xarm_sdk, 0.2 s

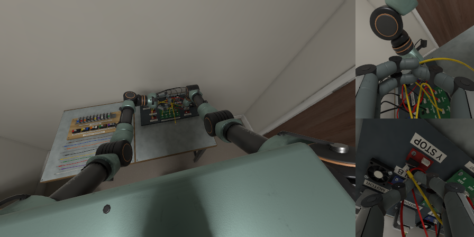R 647 -200 48, 20 6 -98, -57 82 -6, 0, tips 0 -10 145, 12 7 147, -12 7 147. L 584 -77 232, 0 -95 -31, -77 20 -61, 0, tips 0 6 130, 12 -3 130, -12 -3 131. Base. Camera 121 -15 812, 50 -11 -86, -22 -98 0
right.set_servo_cartesian([647.2, -199.5, 47.6, -176.3, 11.5, -144.4])
right.set_gripper_position(0)
right.move_thumb(0.0, -9.7, 145.1)
right.move_index(11.5, 7.1, 146.7)
right.move_middle(-11.5, 7.1, 146.8)
left.set_servo_cartesian([584.3, -76.8, 232.1, -117.3, -46.7, -159.3])
left.set_gripper_position(0)
left.move_thumb(0.0, 5.5, 129.7)
left.move_index(11.5, -2.6, 130.4)
left.move_middle(-11.5, -2.8, 130.7)
base.move(0.0, 0.0, 0.0)

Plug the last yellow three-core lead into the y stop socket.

right.set_servo_cartesian([647.3, -199.6, 47.6, -176.3, 11.5, -144.4])
right.move_thumb(0.0, -5.7, 146.1)
right.move_index(11.5, 2.1, 146.7)
right.move_middle(-11.5, 2.1, 146.8)
left.set_servo_cartesian([584.4, -76.7, 232.1, -117.3, -46.7, -159.3])
left.move_thumb(0.0, -8.8, 118.4)
left.move_index(11.5, 9.2, 122.5)
left.move_middle(-11.5, 8.2, 122.5)
base.move(-0.2, 0.0, 0.0)
